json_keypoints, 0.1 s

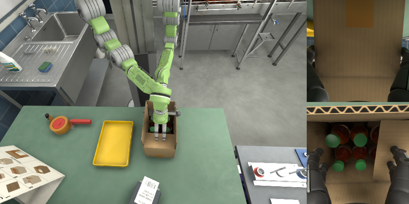R 572 86 160, 2 0 -100, 99 -17 2, 126, tips 19 -78 144, 18 75 146, -18 75 146, -18 -78 145. L 479 98 116, 91 -16 -37, 17 98 0, 126, tips 18 88 138, 18 -87 138, -18 -91 135, -18 93 135. Base. Camera 939 44 897, -58 2 -82, 10 99 -5
{"right": {"points": [569.9, 86.5, 279.6, 499.8, 98.3, 158.4, 643.8, 73.6, 160.8], "thumb": [18.6, -78.2, 144.1], "index": [18.4, 75.0, 145.8], "middle": [-18.4, 74.7, 145.8], "ring": [-18.4, -78.2, 144.5]}, "left": {"points": [369.6, 117.4, 160.5, 492.1, 169.9, 116.2, 466.6, 26.0, 116.0], "thumb": [18.5, 87.7, 138.0], "index": [18.4, -86.5, 138.3], "middle": [-18.4, -91.1, 135.2], "ring": [-18.4, 93.0, 134.6]}, "base": [0.0, 0.0, 0.000]}

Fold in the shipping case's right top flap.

{"right": {"points": [570.1, 85.7, 293.7, 498.9, 97.4, 173.2, 642.9, 72.7, 174.2], "thumb": [18.6, -78.3, 144.0], "index": [18.4, 74.0, 145.8], "middle": [-18.4, 73.2, 146.2], "ring": [-18.4, -77.9, 143.8]}, "left": {"points": [371.7, 116.9, 160.3, 493.8, 169.7, 115.3, 468.7, 25.7, 115.3], "thumb": [18.5, 65.7, 147.0], "index": [18.4, -59.0, 148.2], "middle": [-18.4, -72.5, 145.2], "ring": [-18.4, 78.1, 142.6]}, "base": [0.2, -0.1, 0.000]}
